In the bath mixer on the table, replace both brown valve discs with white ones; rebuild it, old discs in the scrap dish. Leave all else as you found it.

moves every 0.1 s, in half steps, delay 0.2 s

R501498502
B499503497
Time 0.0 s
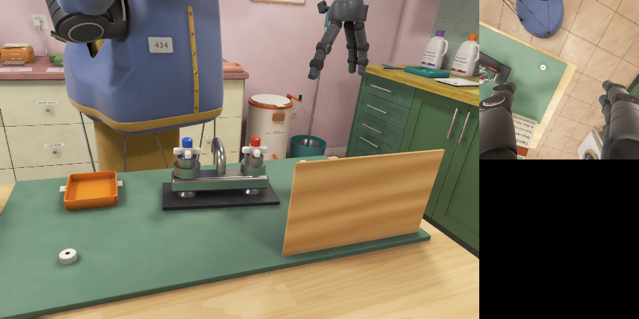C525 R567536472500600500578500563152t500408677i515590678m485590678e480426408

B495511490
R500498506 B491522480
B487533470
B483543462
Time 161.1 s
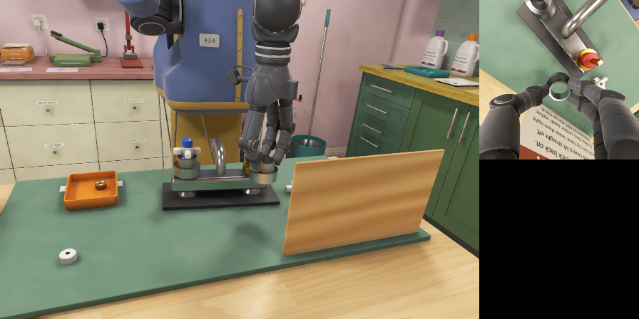C525 R517563400502600502556497583031t500472676i515525678m485526678e419440440

R491434569e474464529
R494462560m500491497e478480516
R495490544
R497516527
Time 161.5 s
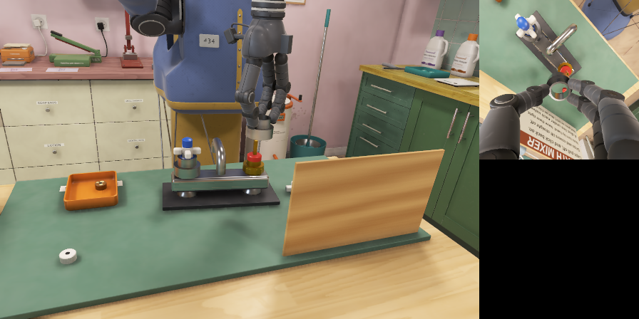C525 R515550412502600502556497583030t500472676i515525678m485525678e414433446

R500524513
R502516506
hold
hold
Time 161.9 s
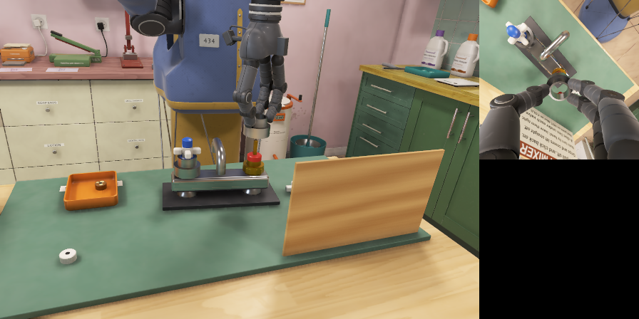C525 R515553417502600503556497583030t500472676i515525678m485525678e412433446

hold
hold
hold
R503508501
R501518504
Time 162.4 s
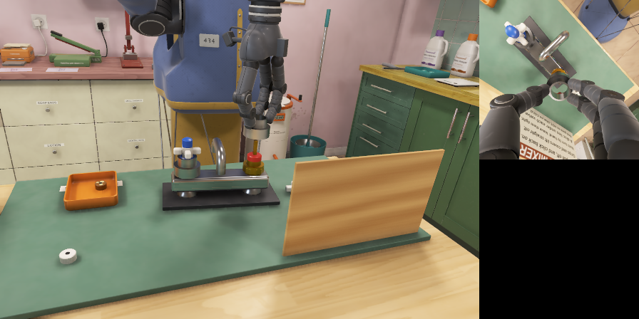C525 R515553417502600503556497583030t500472676i515525678m485525678e412433446

R501534504
R501546504e506526483
R501548504
R501540504
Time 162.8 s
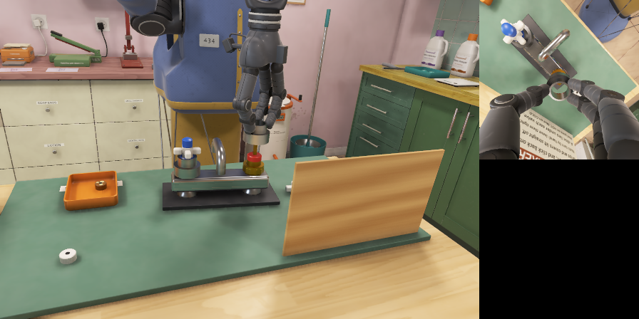C525 R515559417502600503556496583030t500472676i515525678m485525678e413437443

R501530504
R501520502
hold
hold
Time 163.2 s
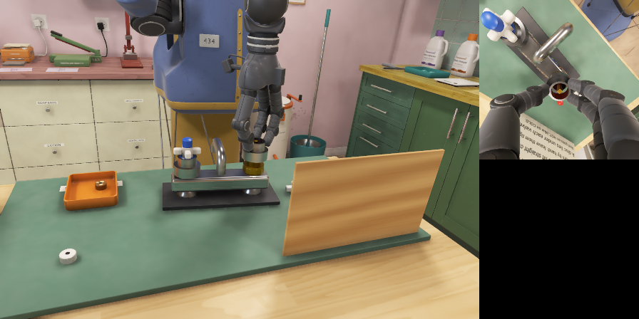C525 R515567417502600503556497583030t500472676i515525678m485525678e414440441

hold
hold
hold
R501502504
R501506504
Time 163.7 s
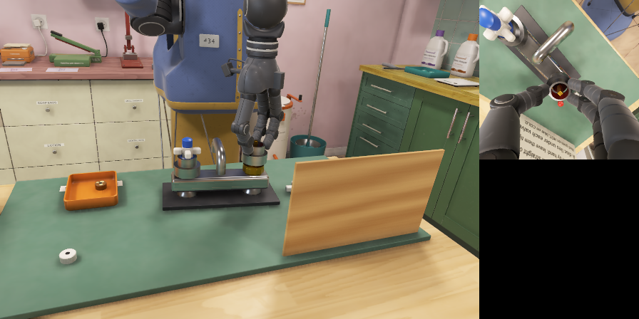C525 R515568417502600503556497583030t500472676i515525678m485525678e414441440

R501508502
R503508501
R503508503
R501508504
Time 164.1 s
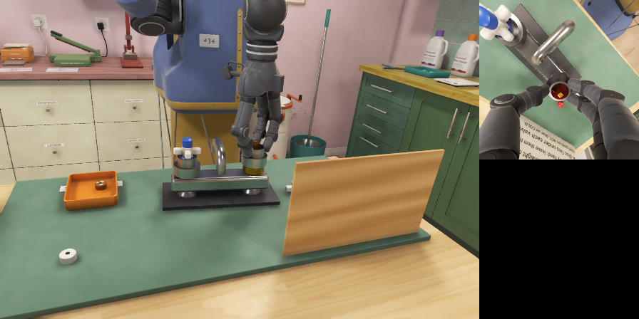C525 R515570417502600503556497583030t500472676i515525678m485525678e414442440

R501508504
R501508502
R501508502
R501508502
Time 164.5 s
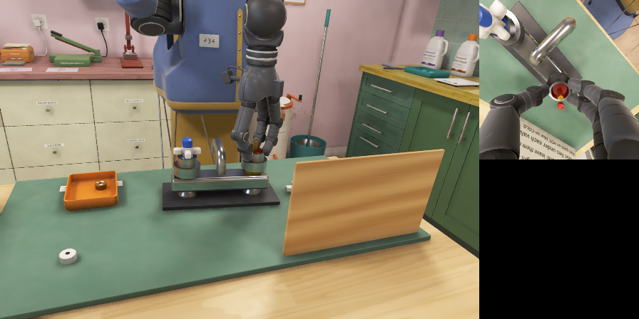C525 R515572417502600503556497583030t500472676i515525678m485525678e414444439

R501508504
R501508504e505504496
hold
hold
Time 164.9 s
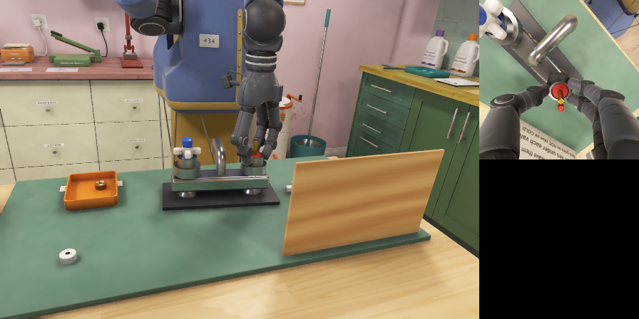C525 R515574417502600503556497583030t500472676i515525678m485525678e414445438

hold
R501498502
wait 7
Rt500510497m500492498
Rt500505499i500496499m500496499
Rt500499500i500501500m500501500
Rt500498500i500502500m500502500
Rt500497500i500503500m500503500
Rt500497500i500504500m500504500
Rt500495500i500506500m500506500
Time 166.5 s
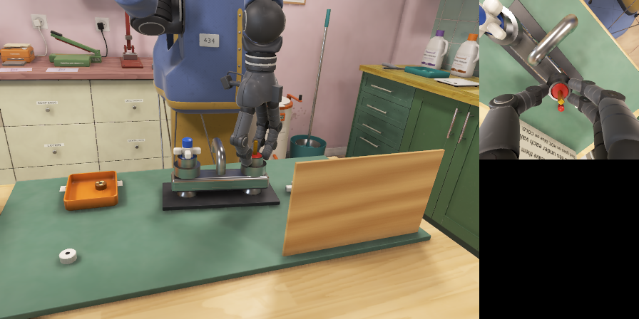C525 R514574417502600503556497583034t500470676i515526678m485527678e415444438

Rt500497500i500505500
hold
hold
hold
